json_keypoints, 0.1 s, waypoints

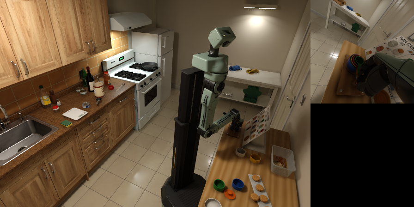R 41 450 947, 0 0 -100, -14 99 0, 19, tips 17 37 148, 31 74 149, 7 77 150, -13 52 67. Base. Camera 883 -958 2085, -73 44 -52, 51 86 1
{"arm": {"points": [40.9, 450.4, 1067.3, 43.4, 431.0, 947.4, 38.2, 469.3, 947.3], "thumb": [16.7, 37.5, 147.7], "index": [30.8, 73.9, 149.1], "middle": [7.4, 76.6, 150.0], "ring": [-13.5, 52.2, 67.3]}, "base": [0.0, 0.0, 0.000]}

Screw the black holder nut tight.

{"arm": {"points": [41.7, 451.0, 1067.5, 41.9, 438.7, 947.5, 44.1, 463.1, 947.5], "thumb": [25.6, 70.8, 134.0], "index": [28.4, 61.2, 144.9], "middle": [6.8, 56.4, 140.9], "ring": [-13.5, 52.3, 67.4]}, "base": [0.8, 0.0, -0.001]}
